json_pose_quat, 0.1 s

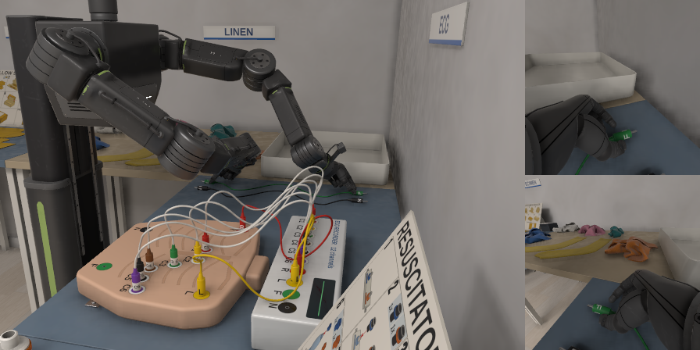R 245 210 19, -66 0 -75, 0 100 0, 12, tips 13 23 105, 12 57 105, 5 36 62, -8 34 55, -18 33 50. L 663 210 19, 66 0 -76, -1 -100 0, 14, tips 13 -21 104, 13 -58 105, 6 -36 63, -8 -34 56, -18 -33 50. Base. Camera 662 -994 431, -21 93 -30, 98 22 0
{"right": {"position": [0.245, 0.210, 0.019], "rotation": [0.351, -0.002, -0.936, 0.000], "gripper": 0.012, "thumb": [0.013, 0.023, 0.105], "index": [0.012, 0.057, 0.105], "middle": [0.005, 0.036, 0.062], "ring": [-0.008, 0.034, 0.055], "little": [-0.018, 0.033, 0.050]}, "left": {"position": [0.663, 0.210, 0.019], "rotation": [0.000, 0.937, -0.003, 0.350], "gripper": 0.014, "thumb": [0.013, -0.021, 0.104], "index": [0.013, -0.058, 0.105], "middle": [0.006, -0.036, 0.063], "ring": [-0.008, -0.034, 0.056], "little": [-0.018, -0.033, 0.050]}, "base": [0.000, 0.000, 0.000]}

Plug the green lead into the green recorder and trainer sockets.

{"right": {"position": [0.244, 0.210, 0.011], "rotation": [0.351, -0.001, -0.936, 0.000], "gripper": 0.005, "thumb": [0.013, 0.027, 0.105], "index": [0.013, 0.052, 0.105], "middle": [0.005, 0.037, 0.062], "little": [-0.017, 0.033, 0.050]}, "left": {"position": [0.665, 0.211, 0.009], "rotation": [0.001, 0.936, -0.005, 0.351], "gripper": 0.009, "thumb": [0.013, -0.023, 0.104], "index": [0.013, -0.053, 0.105], "ring": [-0.009, -0.034, 0.055]}}
